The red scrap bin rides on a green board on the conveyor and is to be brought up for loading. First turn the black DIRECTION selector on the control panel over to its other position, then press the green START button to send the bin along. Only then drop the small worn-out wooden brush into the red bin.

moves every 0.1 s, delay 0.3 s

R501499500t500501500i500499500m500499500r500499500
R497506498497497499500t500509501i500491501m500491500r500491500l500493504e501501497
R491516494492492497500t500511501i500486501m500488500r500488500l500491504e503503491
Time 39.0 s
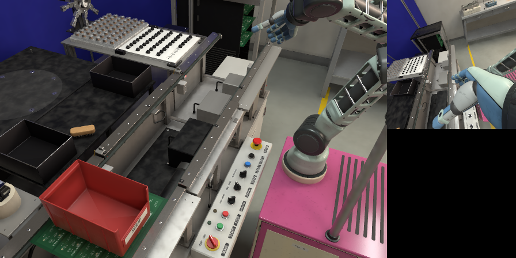C540 R547589461426560530560539570080t513490603i518589604m503590605r489590602l476588586e651604461

R485526490487487496500t500514501i500487501m500488500r500489500l501491504e504505488
R480536487482483495500t500513500i500488500m500488500r500488500l501492503e505502498
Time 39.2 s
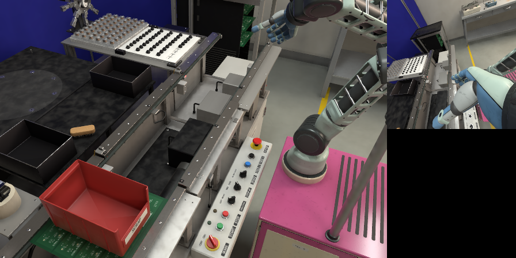C540 R547590460426561528559540570080t513492604i518586605m503587605r489587602l476586587e651604460

R480544484480481496500t500512500i500489500m500488500r500488500l500488502
R480549481479480498500t500512500i500490500m500488500r500488500l500485501
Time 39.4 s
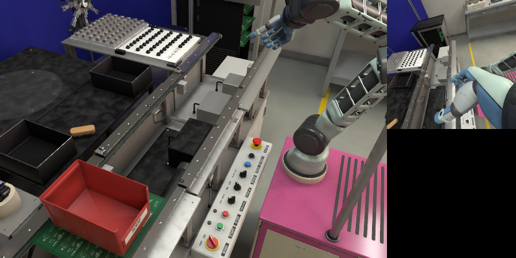C540 R543596458426566514554545571063t513501605i518576606m503578605r489579602l477579590e652606458

R483551479479480501500t500511500i500488500m500488500r500488500l500488500
R486553478479479503500t500510500i500494500m500489500r500489500l500491500
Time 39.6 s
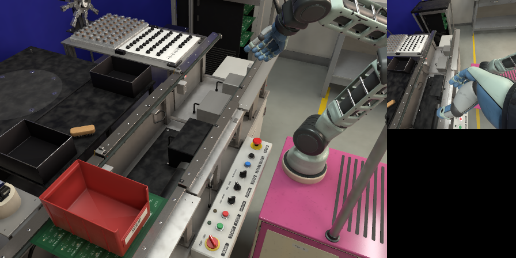C540 R538606454428569494545554571048t513509605i518569606m503571605r490571602l477573592e653605460

R489554478480479505500t500503500i500494500m500495500r500495500l500495500
R491554478481480506500t500503500m500496500r500497500
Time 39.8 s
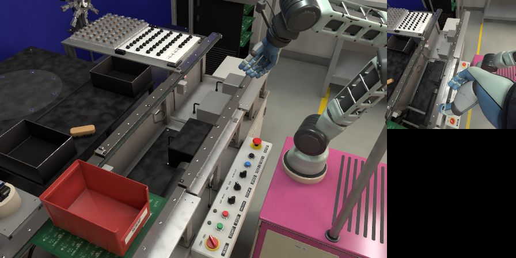C540 R534618448430566472535565567035t513515605i518562606m503564605r490564602l477564592e656605464

R493556476482480508500t500503499i500496499
R494557476483480510500t501510497i500493498m500496499
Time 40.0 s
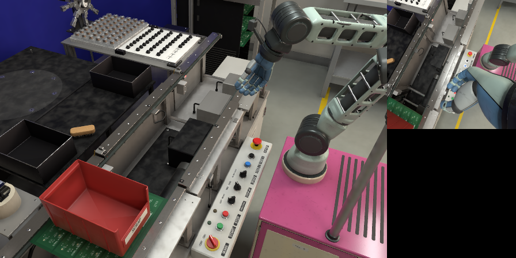C540 R532629443434558452522576561026t513520605i518559606m503558605r490558602l477559592e659604469

R497557476486482512500t500502500i500499500m500499500r500499500
R499556476489484513500t500499501i500502501m500501500
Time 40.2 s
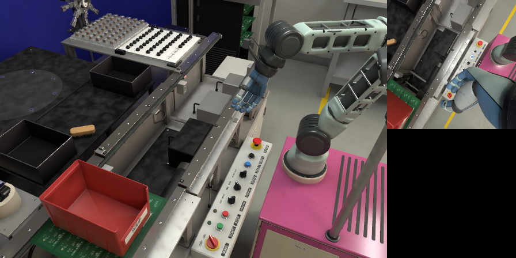C540 R530641437439546436509585552023t513521605i518556606m503557605r490557602l477559592e660604474

R501554477493487513500
R503551479497490512500m500501500
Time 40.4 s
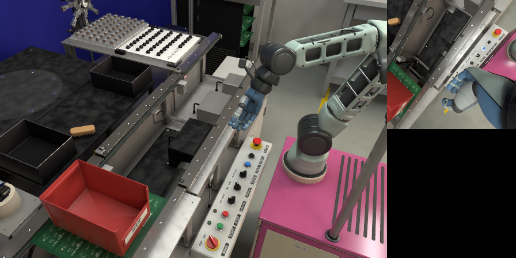C540 R529653431445533423495590543015t513526603i518553605m503555605r490557602l477559592e659603480

R504544482500492510500
R503530489502496507500
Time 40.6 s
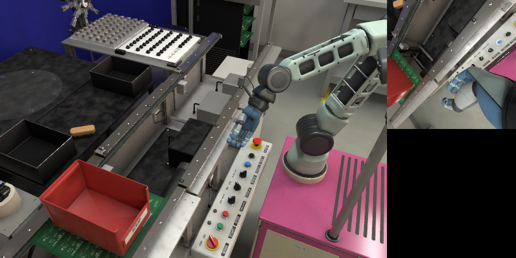C540 R529665426451523416482592536020t513523604i518556606m503556605r490557602l477559592e654601486

R503518494503499504500
R503513495502499503500
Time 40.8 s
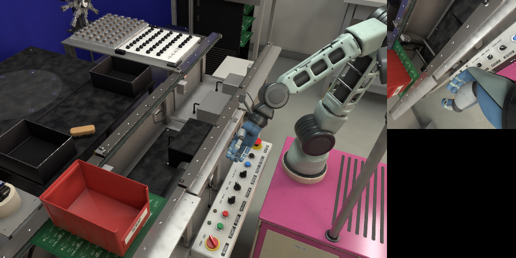C540 R530675421454519413473590534021t513522605i518556606m503556605r490557602l477559592e647599491

R502512495502499503500
R502512495502500503500
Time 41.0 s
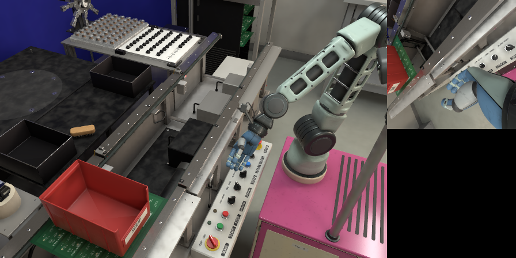C540 R530679420454519413469588536021t513522605i518556606m503556605r490557602l477559592e645598492

R502511495502500503500
R502511495502499502500
